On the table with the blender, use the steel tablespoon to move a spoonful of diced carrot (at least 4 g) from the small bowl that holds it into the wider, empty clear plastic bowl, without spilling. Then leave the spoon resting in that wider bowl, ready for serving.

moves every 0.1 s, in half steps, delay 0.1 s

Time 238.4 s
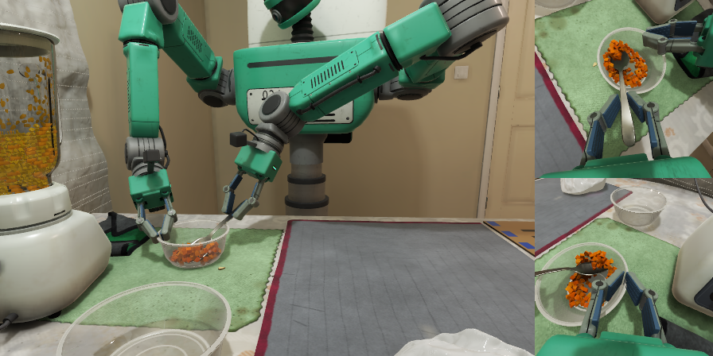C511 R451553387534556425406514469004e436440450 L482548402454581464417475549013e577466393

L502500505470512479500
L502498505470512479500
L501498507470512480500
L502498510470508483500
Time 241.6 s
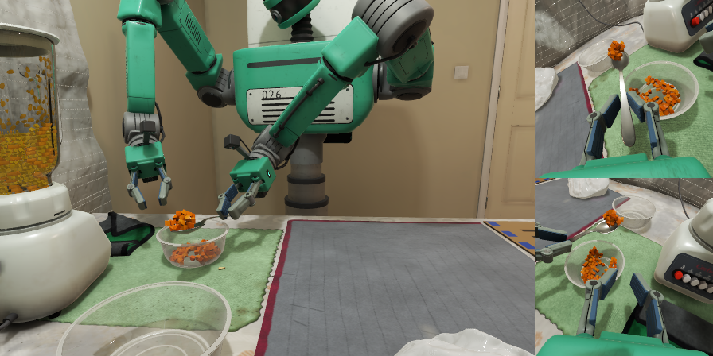C511 R443539401531557424406508468024e434426460 L480545391463544418414516548013e553464402

R458466580496498509500 L492494427499486502500
R461468574496498509500e487472536 L493496425502486501500
R470474556498498508500e491478527 L493494425503486499500
R480480539499500506500 L494496423504484500500
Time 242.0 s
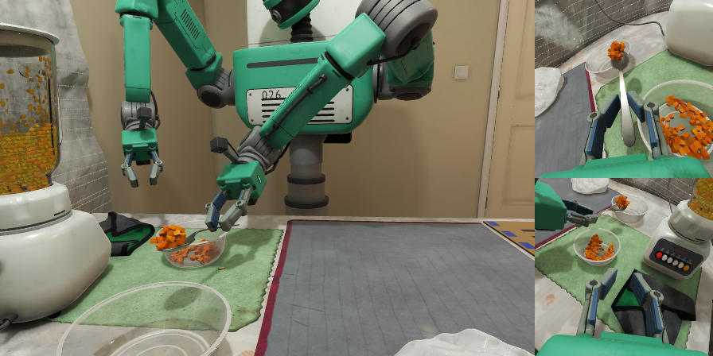C511 R434533417528557423406502467024e431419469 L478545375471544415409515539013e554464401

R492488521 L493496425506486501500
L494494428509486500500
L494494437509488500500
L495494448509490500500
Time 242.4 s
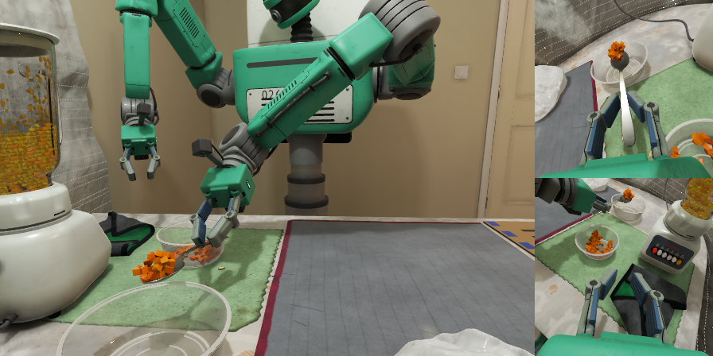C511 R432531420527557423405500467024e430416472 L476544360481549415406514530013e555467400

L496496462506494501500
L498494472505496503500
L500496487
hold
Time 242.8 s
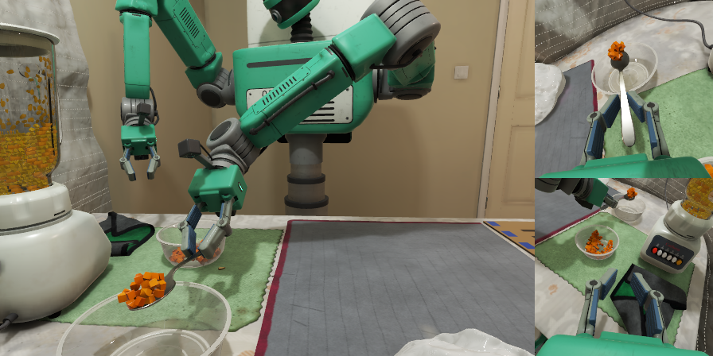C511 R432531420527557423405500467024e430416472 L475544352484553417404512526013e555469400

hold
hold
L502496501
hold
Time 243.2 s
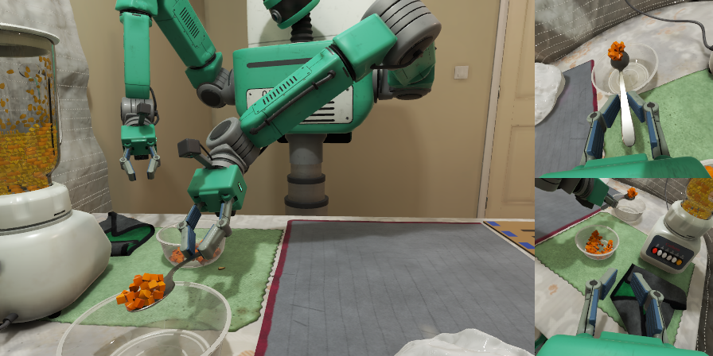C511 R432531420527557423405500467024e430416472 L475544352484553417404512526013e555469399

hold
R504496500
hold
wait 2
L501494498513498502500
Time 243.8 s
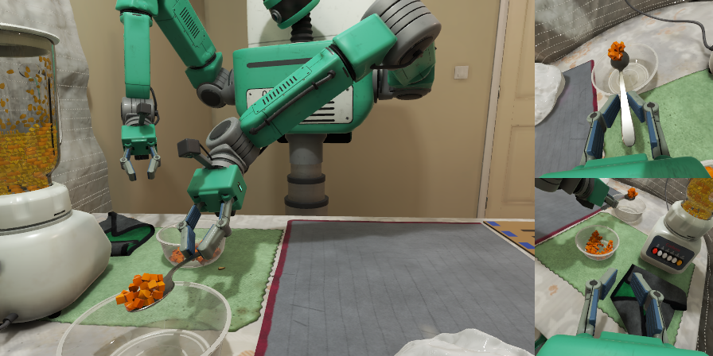C511 R432531420527557423405500467024e430416472 L475544352484553417404512526013e555469399

L499494493526496506500
L499492488535496511500
L499494488537496512500
L498492490534494517500
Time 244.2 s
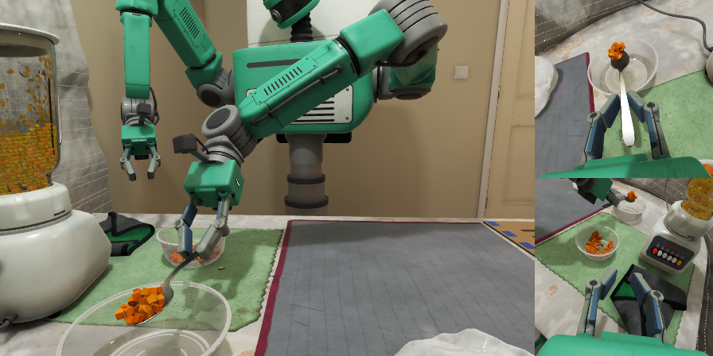C511 R432531420527557423405500467024e430416472 L474544350484565425403505525013e558469398

L500492491530492521500
L499494493526488524500
L501494494524488528500
L501494494523486529500
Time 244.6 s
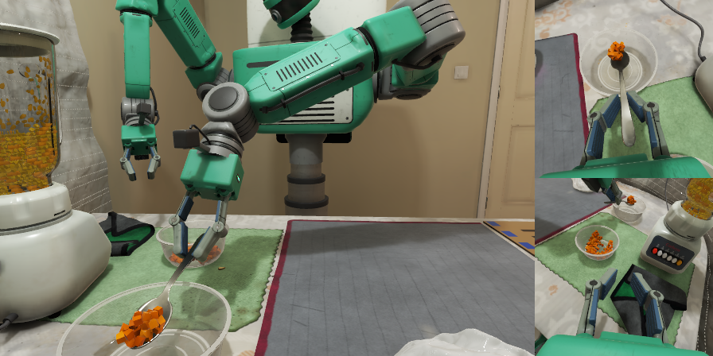C511 R432531420527557423405500467024e430416472 L474543348478577440403486519013e564471395

L504494493523486529500
L501494494522486529500
L503494495521484530500
L504494497518482531500
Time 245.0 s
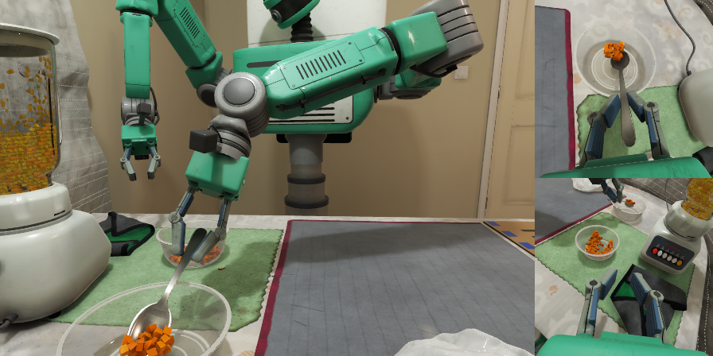C511 R432531420527557423405500467024e430416472 L473542347467581451407465505013e571474393

L504494497516482530500
L503496499513482531500
L503494499512480530500
L505494498512480530500
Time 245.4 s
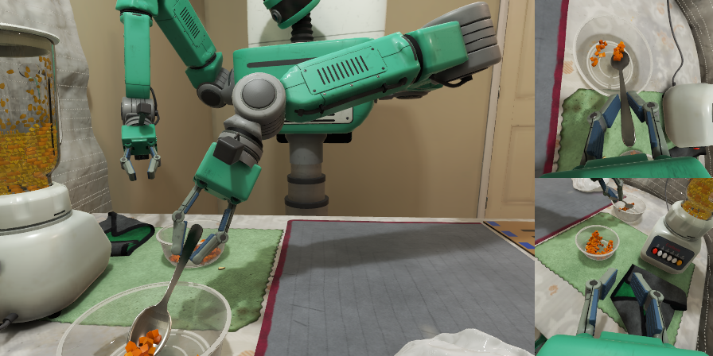C511 R433531420527557423405500467024e430416472 L473542346456578455417446488013e577478391

L504494500513480531500
L504494500513480531500
L503494499513480531500
L504496497513480531500
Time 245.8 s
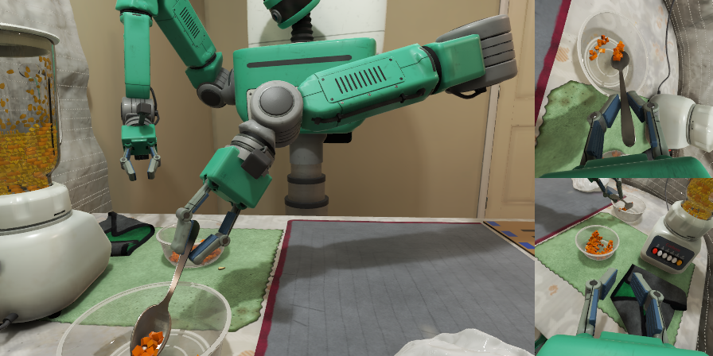C511 R432531420527557423405500467024e430416472 L474541345446571455434431471013e583482390

L505496498513480531500
L507496499512480530500
L504496500512480530500
L504496500512480530500
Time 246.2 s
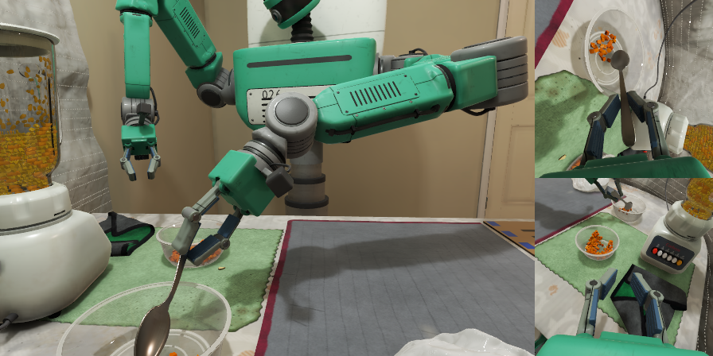C511 R432531420527557423405500467024e430416472 L474541345438563453455423455013e589490390

L504496500511484528500e517554506
L504496500505490516500
hold
hold
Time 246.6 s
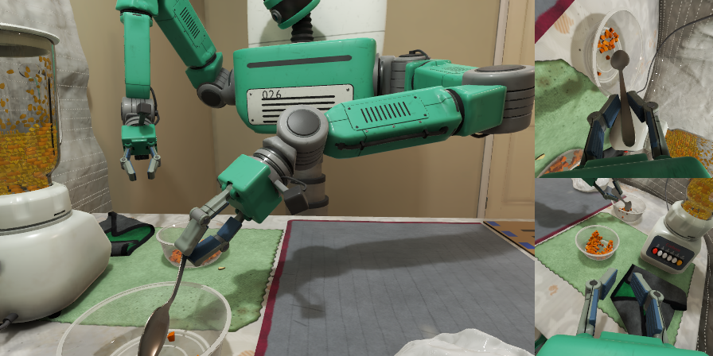C511 R433531420527557423405500467024e430416472 L475541344433555450474420445013e593499391

L502498501500500500500
L502498501499502497500
L499498502495508488500
L496496503491516478500
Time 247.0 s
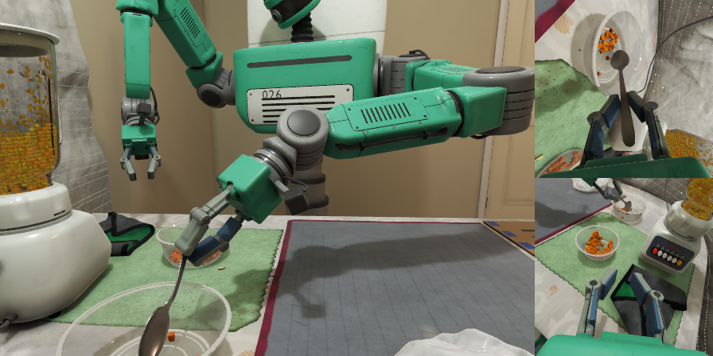C511 R433531420527557423405500467024e430416472 L475541344434556450473420446013e593497390

L496496503490520471500
L498498504489522468500
L498498504489522468500
L496498503489522468500
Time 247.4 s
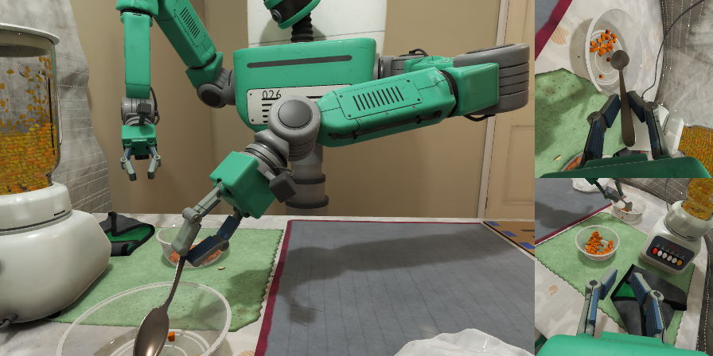C511 R433531420527557423405500467024e430416472 L474541344438564454453423456013e589490390

L497498501487522467500
L498498504487524467500
L498498504489522468500
L499498502489522468500
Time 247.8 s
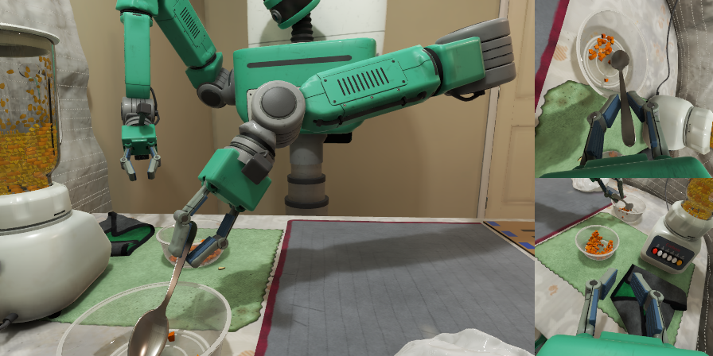C511 R433531420527557423405500467024e430416472 L473542344447574458430434472013e582482390

L498500504489522468500
L498498504487522469500
L498498504487522469500
L498498504489522468500
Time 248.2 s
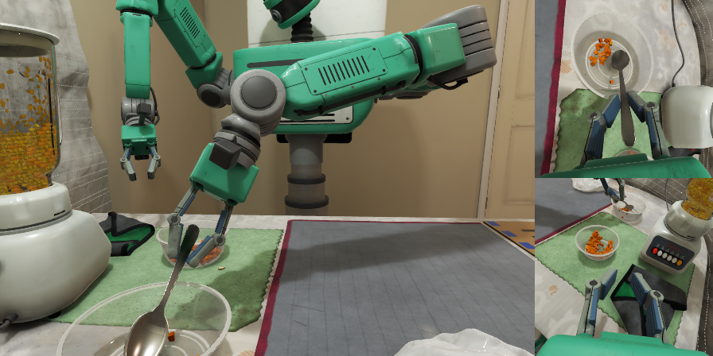C511 R433531420527557423405500467024e430416472 L472542345460582459412453491013e572477392

L499500502489522468500
L501502503487522469500
L500504504485520468500
L500506504485520468500
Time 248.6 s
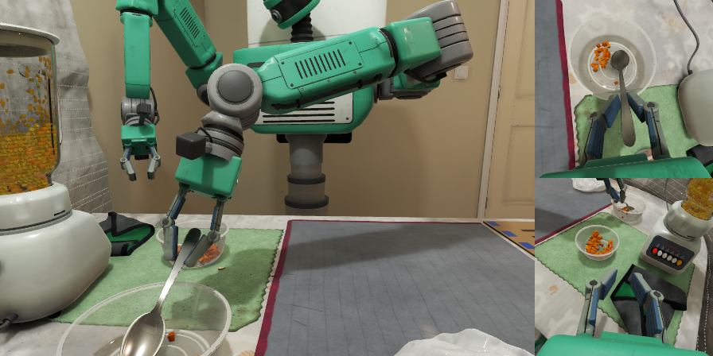C511 R432531420527557423405500467024e430416472 L472543345471586458405471507013e566476394

L499508506484520470500
L502510505483518471500
L502512505486512479500
L502514505488508487500
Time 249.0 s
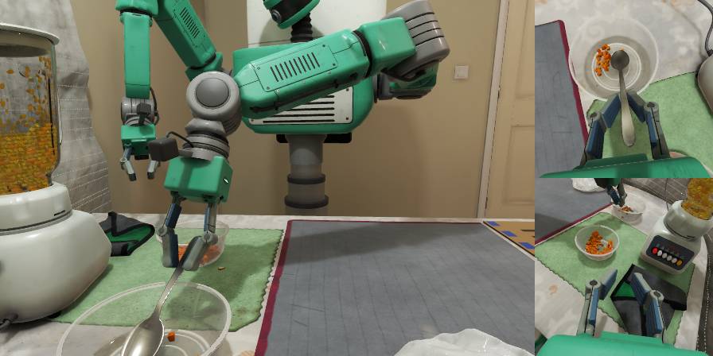C511 R432531420527557423405500467024e430416472 L471545346484586452403494522013e558475397

L504510504
hold
L504496502500500500500
L502496501
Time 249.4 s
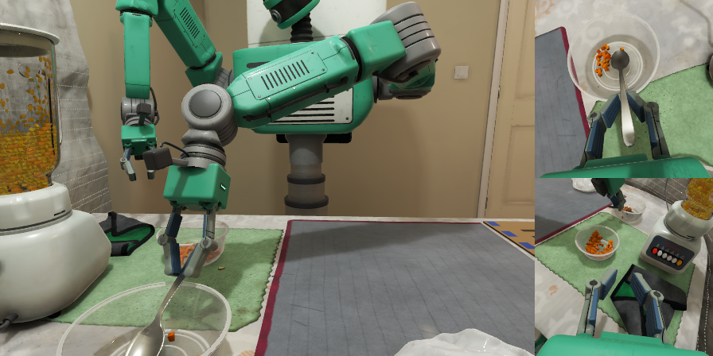C511 R432531420527557423405500467024e430416472 L471548346487584448403501526013e556475398

hold
hold
hold
hold
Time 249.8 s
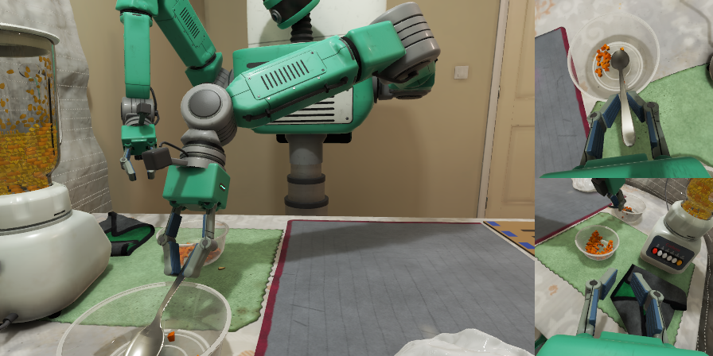C511 R432531420527557423405500467024e430416472 L471548346487584448403501526013e556475398

L504496502500500500524
hold
hold
hold
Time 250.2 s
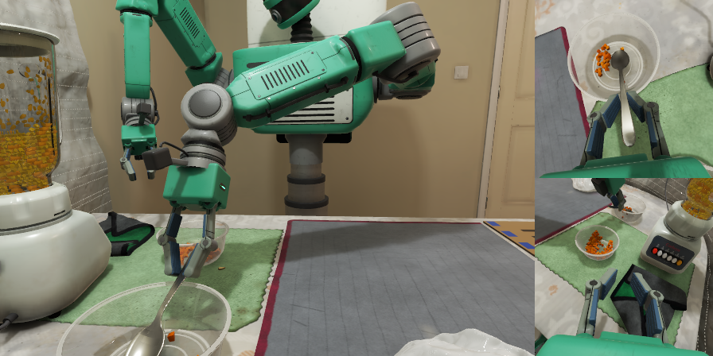C511 R432531420527557423405500467024e430416472 L471548346487584448403501526013e556475398

hold
hold
hold
hold
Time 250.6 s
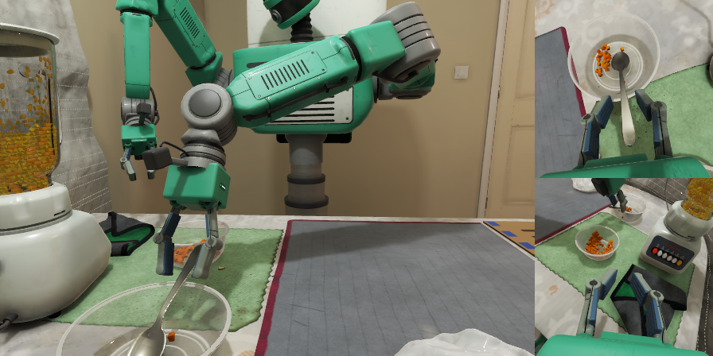C511 R432531420527557423405500467024e430416472 L471548346487584448403501526037e556475398

L504488506
L506470514
L509452527497500501500
L513446542494500504500
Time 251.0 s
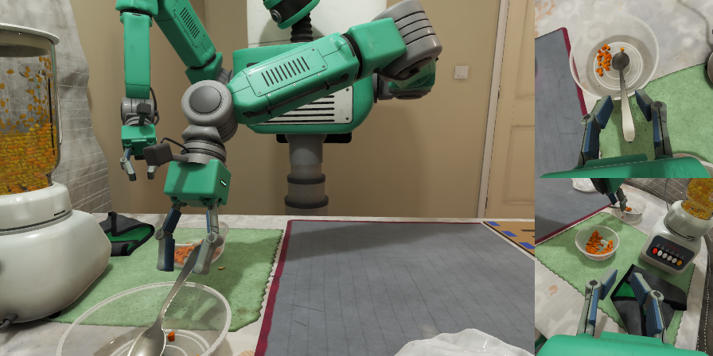C511 R432531420527557423405500467024e430416472 L472546347487584448403501526037e557473398

L518442558487500504500e531452495
L523440574477502506500
L528438588471502510500
L531440591468502511500
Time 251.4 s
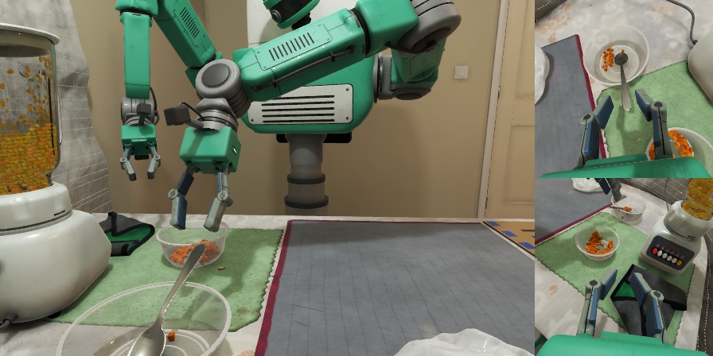C511 R432531420527557423406500467024e430416472 L475534358484578440404501527037e563462397

L528446583473502509500
L520458563479502505500
R502498501 L513472540485500504500
L508488520
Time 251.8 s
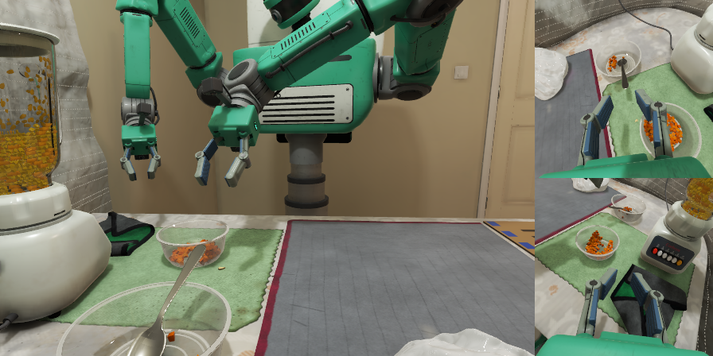C511 R433531420527557423406500467024e430416472 L480524375478564426404499529037e567451400

hold
hold
hold
L502496501
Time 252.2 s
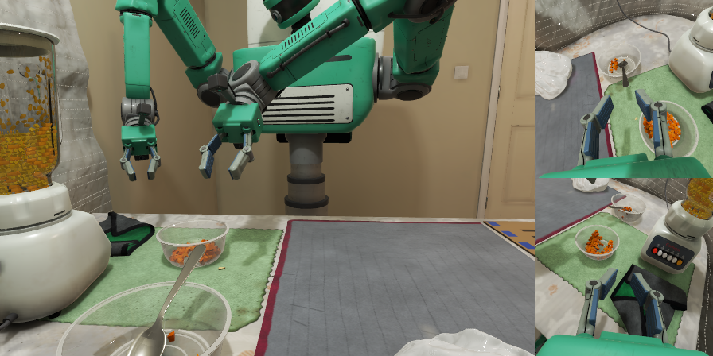C511 R432531420527557423405500467024e430416472 L481523377478561424404500528037e566450400

hold
hold
hold
hold
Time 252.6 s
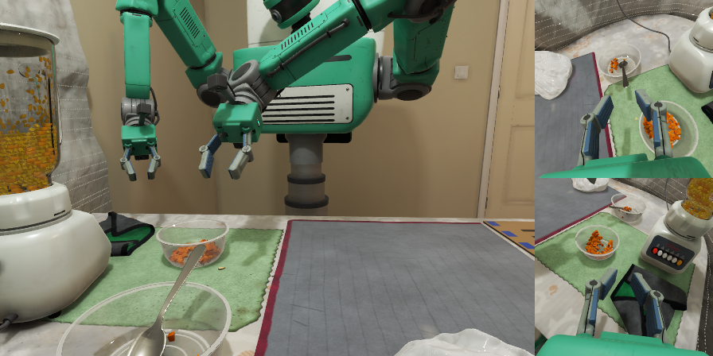C511 R432531420527557423405500467024e430416472 L480522377478561424404500528037e566450400

hold
hold
hold
hold
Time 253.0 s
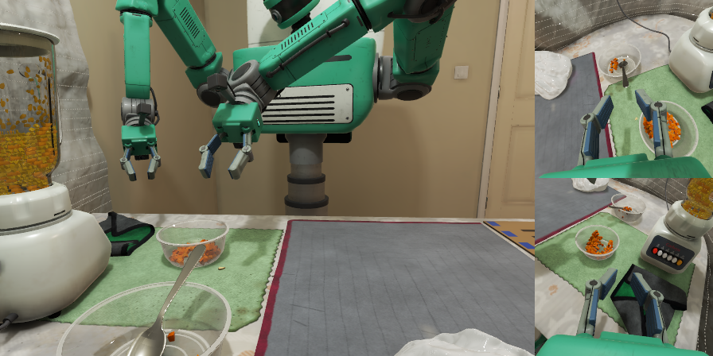C511 R432531420527557423405500467024e430416472 L480522377478561424404500528037e566450400

done
